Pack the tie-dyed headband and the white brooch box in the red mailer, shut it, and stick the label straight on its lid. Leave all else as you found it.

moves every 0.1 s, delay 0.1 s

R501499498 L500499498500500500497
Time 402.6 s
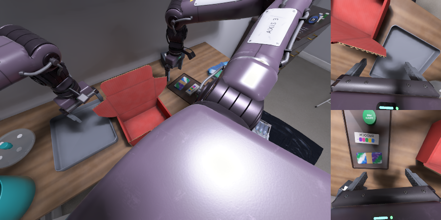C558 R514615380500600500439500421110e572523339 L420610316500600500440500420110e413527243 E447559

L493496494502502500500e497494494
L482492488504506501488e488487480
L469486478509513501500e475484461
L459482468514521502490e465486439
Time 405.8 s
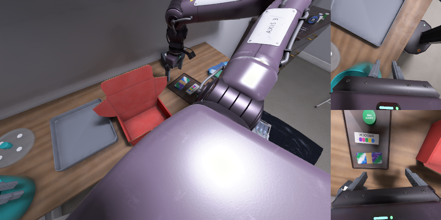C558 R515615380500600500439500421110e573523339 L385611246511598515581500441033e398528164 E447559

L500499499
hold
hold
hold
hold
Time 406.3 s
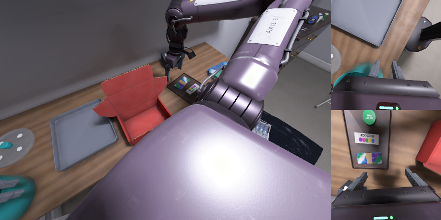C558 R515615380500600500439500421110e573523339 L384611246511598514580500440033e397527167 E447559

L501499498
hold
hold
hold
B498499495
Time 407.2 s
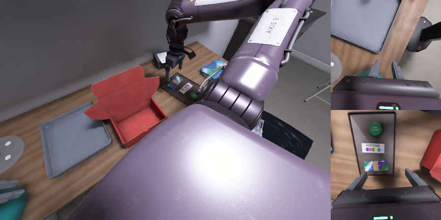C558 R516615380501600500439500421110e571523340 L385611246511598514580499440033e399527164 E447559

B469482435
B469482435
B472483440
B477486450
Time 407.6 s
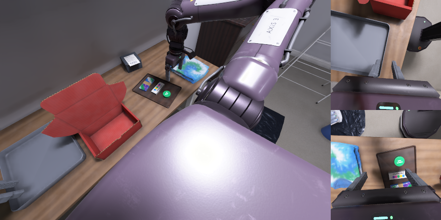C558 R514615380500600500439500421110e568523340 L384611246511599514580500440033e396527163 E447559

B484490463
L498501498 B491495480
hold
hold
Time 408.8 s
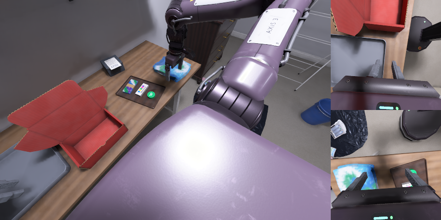C558 R515615380500600500439500421110e573523339 L384611246511598514580500440033e397527166 E447559

R501487498e499489501 L501487499e499488502
R501479499e499482501 L501480498e500481502
R501474499e499479500 L500475498e500478501
R501475498e499479501 L500475499e500479502
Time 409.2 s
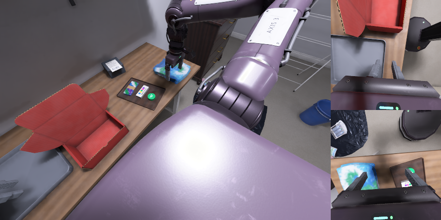C558 R515614380500600500439500421110e573524339 L385610246511598514580500440033e397528166 E447559

R501478498e498480501 L500478499e499480502
R501480499e498481502 L500481499e499480502
R500479499e498481502 L500480499e499479502
R500479499e498481502 L501480499e499479502
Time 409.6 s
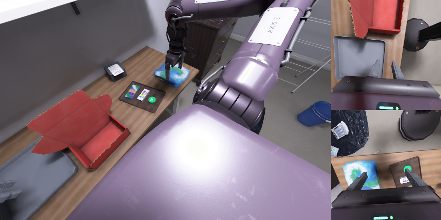C558 R515613380500600500439500421110e573524339 L384609246511598514580500440033e397528166 E447559

R501484498e498482502 L501484499e499481503
R502492498e499490503 L501492498e498488503
Re499498502
L500500499
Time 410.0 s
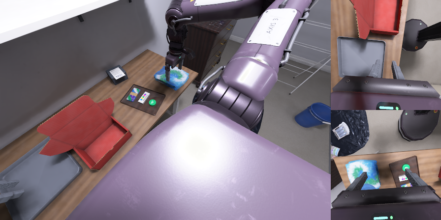C558 R515615380500600500439500421110e573523339 L384611246511598514580500440033e397527166 E447559

hold
hold
hold
E513499
E539497
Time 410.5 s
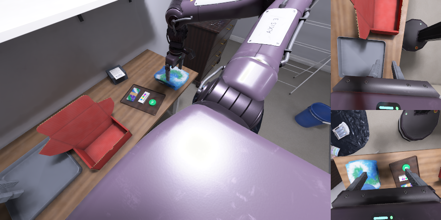C558 R515615380500600500439500421110e573523339 L384611246511598514580500440033e397527166 E447559

E573494
E604491
E625489
E632489
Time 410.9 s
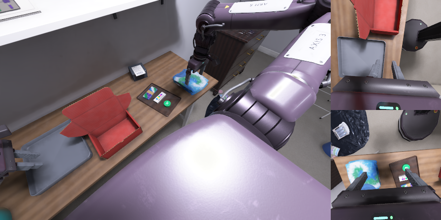C557 R551615371500600500421500439110e597523317 L391611275514598510562500421033e383527194 E462558

E624490
E602491
E569494
hold
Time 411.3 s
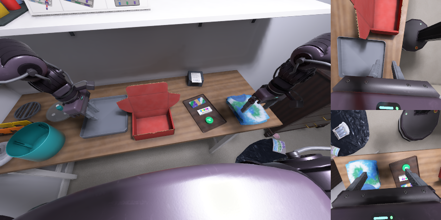C555 R615616325500600500401500488110e626524255 L428612325517598502512500401033e379528261 E493555

hold
R499499499
hold
hold
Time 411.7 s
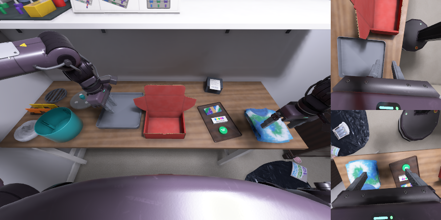C554 R625616310500600500400500501110e627524239 L440612334517598499500500400033e383528276 E500554

hold
R499501499501499501500
R495509507507496504500
R491518518515492507495
R486528529523486512500
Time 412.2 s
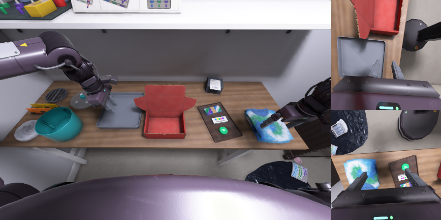C554 R625618311497600504400497498110e628526237 L440612334517598499499500400033e383528276 E500554

R482536539528481515491
R480537545530477516500
R480533547529474515494
R482525547525473513500
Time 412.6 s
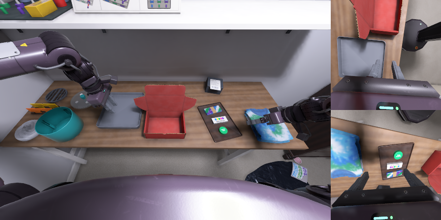C554 R618632328471589536407483468101e630535235 L440612334518598500499500400033e383528276 E500554

R485519544521473511493
R487512537516476507500
R488505527510482503500
R490499521506485501500
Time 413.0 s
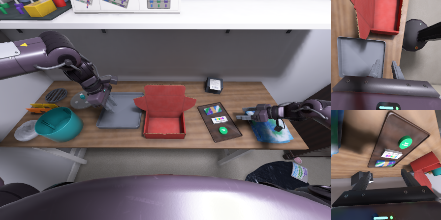C554 R611642347441568544430485430088e630564247 L440612334517598499499500400033e383528276 E500554

R491499518505485500500
R490499519505485500500
R491499518504486499495
R492498515503487496500
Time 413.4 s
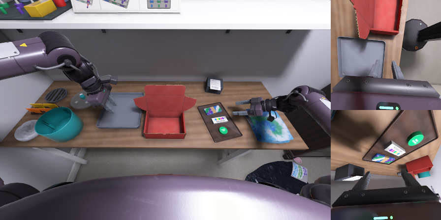C554 R608642356431564534449491415088e622572269 L440612334517598500499500400033e383528276 E500554

R493497513502488494500
R494496512502489493500
R494495512503489492500
R494498510502488492500
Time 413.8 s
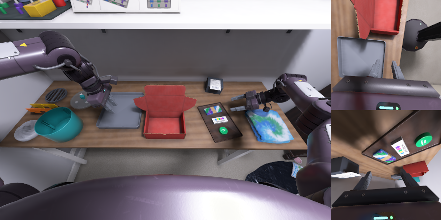C554 R605641363430568524465497406083e609566289 L440612333517598499499499400033e383528275 E500554

R490503510501485488500
R482511510501479479500
R474520507501475471500
R471528501501474468500
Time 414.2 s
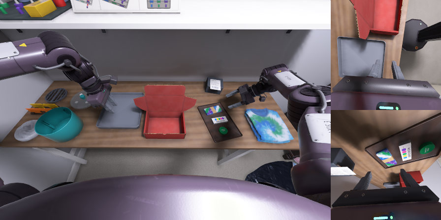C554 R600643369441580509490504401083e599561298 L440612333517598500499500400033e383528275 E500554

R473529495501477471500
R480523493501484478500
R489514494501491486500
R496506495500496494500
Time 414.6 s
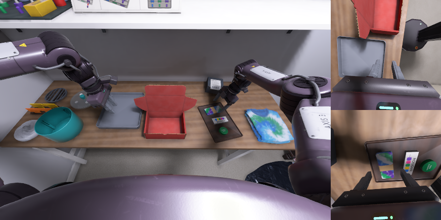C554 R590655369478598496525501403083e596557301 L440612333518598499499499400033e384528275 E500554

hold
R500500498
hold
R499504498
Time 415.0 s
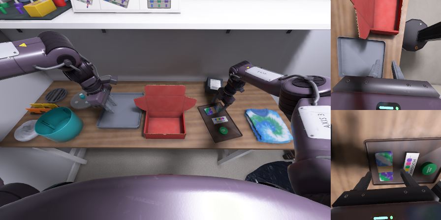C554 R589657368484599495528500404083e594557302 L440612333517598499499500400033e383528275 E500554

R497514499
R496521499500500500497
R496522499
R497516500
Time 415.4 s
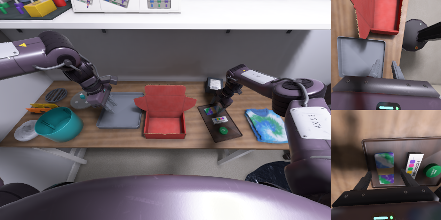C554 R588662368484598495528500404083e591561303 L440612333517598499499500400033e383528275 E500554

R498507499
hold
hold
R500499497501500500460
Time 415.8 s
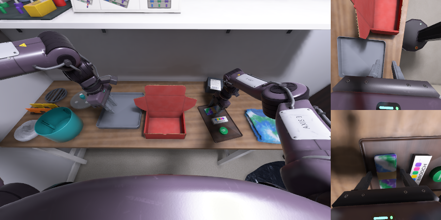C554 R587667369484599495528500404080e588565304 L440612333517598499499500400033e383528275 E500554

R500499498500500500460
R500499498500500500469
hold
hold
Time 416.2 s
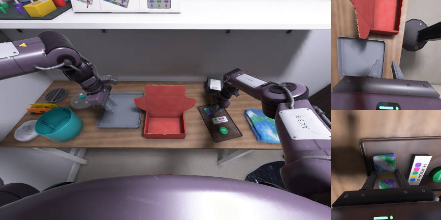C554 R587667369484599495528500404054e588565304 L440612333517598499499500400033e383528275 E500554

hold
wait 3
R500498497
R500498496
R500498495
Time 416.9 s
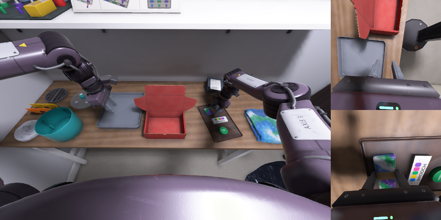C554 R587667369484599495528500404053e589565304 L440612333517598499499500400033e383528275 E500554

hold
hold
hold
R499484498
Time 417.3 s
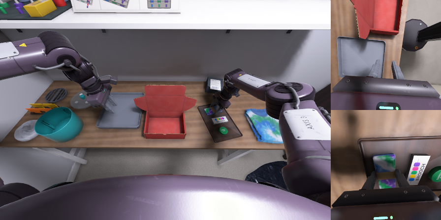C554 R587667368484599495528500404053e590564303 L440612333517598499499500400033e383528275 E500554

R499469496
R495462486500503500500
R489463475499506501500
R483470464499508501500
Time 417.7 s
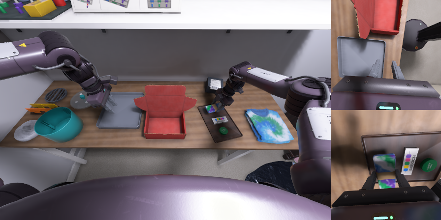C554 R585654365484599496525501403053e598557299 L440612333518598499499499400033e383528275 E500554

R477480456500510500500
R473485452500511500500
R469485453499511501500
R461488458499510501500
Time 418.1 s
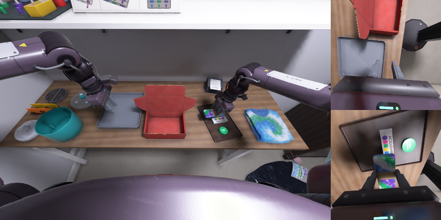C554 R575645347483599499510501400053e615552285 L440612333517598499499500400033e383528275 E500554

R453491467499508500500
R447494479499505500500
R443497489e479502526
R441499495500501500500e472501531
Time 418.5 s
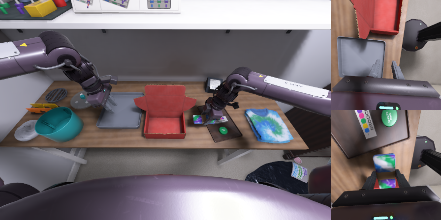C554 R554642335483599500499500400053e617553283 L440612334517598499499500400033e383528276 E500554

R441499498e468503531
R441499498e463506531
R442499499e459505530
R444499499e459503526
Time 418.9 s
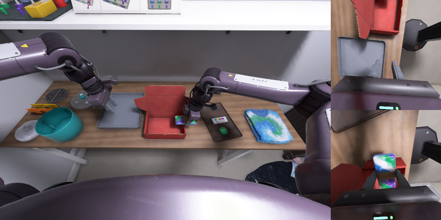C554 R528643334483599500499500400053e603556296 L440613333518598499499500400033e384529275 E500554

R447500499
R457499499
R469499499
R484499499
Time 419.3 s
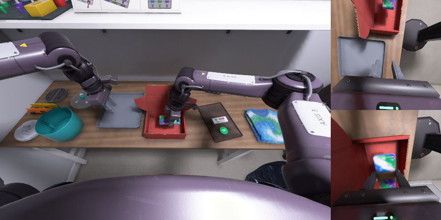C554 R507642334483599500499500400053e586556306 L440612333518598499499500400033e384528275 E500554

hold
R501499499
hold
R501499499
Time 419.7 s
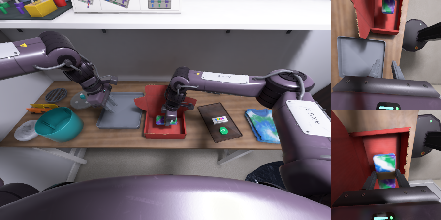C554 R504642335483599500499500400053e582557308 L440612333518598499499500400033e384528275 E500554

hold
R502499500
R503499501
hold
